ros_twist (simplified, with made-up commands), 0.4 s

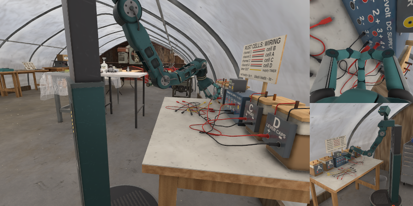R 618 -108 121, 42 -52 -74, -23 -85 47, 1, tips 0 -10 137, 5 3 134, -9 5 137. Base. Camera -213 -694 327, 52 82 -25, 84 -53 2

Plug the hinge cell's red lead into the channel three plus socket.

twist: {linear: {x: 0.011, y: -0.009, z: -0.021}, angular: {x: 0.00, y: 0.00, z: 0.00}}
gripper: {position: 0.000}
thumb: {thumb_x: 0.000, thumb_y: 0.000, thumb_z: 0.000}
index: {index_x: 0.000, index_y: 0.000, index_z: 0.000}
middle: {middle_x: 0.000, middle_y: 0.000, middle_z: 0.000}
cmd_vel: {linear: {x: 0.000, y: 0.000}, angular: {z: 0.000}}
